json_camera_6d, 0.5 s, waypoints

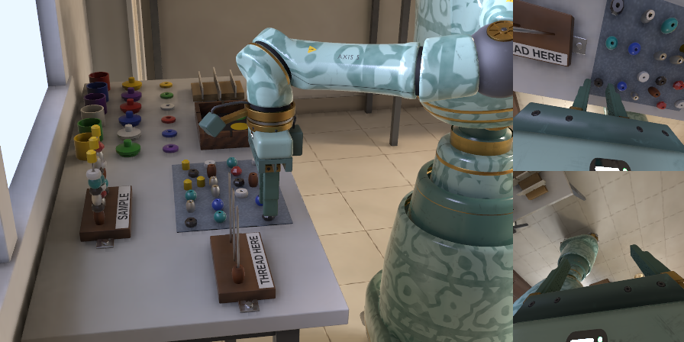R 130 -507 1578, 1 90 44, -2 -44 90, 110. L 17 44 1013, -1 90 44, -14 -44 89, 28. Camera 520, -1 -90 -44
{"right": {"position": [0.130, -0.507, 1.578], "rotation": [-1.000, 0.015, -0.017, -0.022, -0.442, 0.897], "gripper": 0.110}, "left": {"position": [0.017, 0.044, 1.013], "rotation": [-0.991, 0.054, -0.126, -0.137, -0.436, 0.889], "gripper": 0.028}}

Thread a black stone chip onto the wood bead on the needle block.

{"right": {"position": [0.130, -0.507, 1.578], "rotation": [-1.000, 0.014, -0.017, -0.022, -0.442, 0.897], "gripper": 0.110}, "left": {"position": [0.017, 0.059, 1.020], "rotation": [-0.991, 0.054, -0.126, -0.137, -0.437, 0.889], "gripper": 0.028}}
